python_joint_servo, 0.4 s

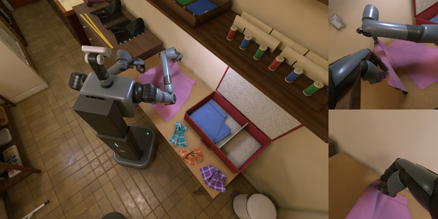R joints 21 25 -7 104 6 -90 57, 627 -320 172, 13 16 -98, 78 -63 0, 0, tips 17 32 123, 24 48 124, 6 48 122, -14 43 56. L joints 36 13 -48 137 28 -106 45, 368 -90 259, -10 -9 -99, -77 64 2, 0, tips 13 -43 122, 24 -54 124, 6 -45 63, -14 -42 57. Torso joints 660. Base. Camera -429 -411 1218, 46 8 -88, 18 -98 0
right.servo_j([0.370, 0.445, -0.120, 1.819, 0.099, -1.567, 0.990])
right.gripper.move(0.000)
right.move_thumb(0.017, 0.032, 0.123)
right.move_index(0.024, 0.048, 0.124)
right.move_middle(0.006, 0.048, 0.122)
right.move_ring(-0.014, 0.043, 0.056)
left.servo_j([0.620, 0.230, -0.846, 2.391, 0.494, -1.855, 0.782])
left.gripper.move(0.000)
left.move_thumb(0.013, -0.043, 0.122)
left.move_index(0.024, -0.054, 0.124)
left.move_middle(0.006, -0.045, 0.063)
left.move_ring(-0.014, -0.042, 0.057)
torso.move(0.660)
base.move(0.000, 0.000, 0.000)

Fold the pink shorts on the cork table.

right.servo_j([0.302, 0.461, -0.045, 1.893, 0.152, -1.547, 0.953])
right.move_thumb(0.020, 0.063, 0.109)
right.move_index(0.022, 0.030, 0.115)
right.move_middle(0.006, 0.038, 0.116)
right.move_ring(-0.013, 0.042, 0.057)
left.servo_j([0.792, 0.233, -0.973, 2.376, 0.548, -1.840, 0.978])
left.move_thumb(0.018, -0.056, 0.117)
left.move_index(0.023, -0.040, 0.117)
left.move_ring(-0.013, -0.042, 0.057)
